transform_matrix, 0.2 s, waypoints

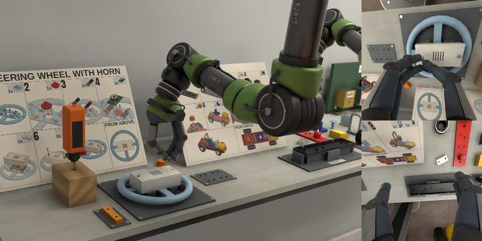R 619 -139 193, 14 5 -99, 30 -95 0, 126, tips 0 -75 146, 12 74 147, -12 74 147. L 398 364 95, -6 -14 -99, -17 98 -13, 0, tips 0 10 145, 12 -8 146, -12 -3 145. Base. Camera -691 721 524, 90 -32 -28, -31 -95 7
right matrix: 0.943 0.303 0.140 0.619 0.299 -0.953 0.046 -0.139 0.148 -0.001 -0.989 0.193; gripper: 0.126; thumb: 0.000 -0.075 0.146; index: 0.012 0.074 0.147; middle: -0.012 0.074 0.147
left matrix: -0.985 -0.165 -0.057 0.398 -0.156 0.978 -0.137 0.364 0.078 -0.126 -0.989 0.095; gripper: 0.000; thumb: 0.000 0.010 0.145; index: 0.012 -0.008 0.146; middle: -0.012 -0.003 0.145
base: 0.000 0.000 0.000

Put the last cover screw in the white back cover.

right matrix: 0.943 0.303 0.141 0.618 0.299 -0.953 0.047 -0.139 0.149 -0.002 -0.989 0.193
left matrix: -0.990 -0.126 -0.057 0.405 -0.117 0.982 -0.150 0.351 0.075 -0.142 -0.987 0.081; thumb: 0.000 0.007 0.144; index: 0.012 -0.002 0.144
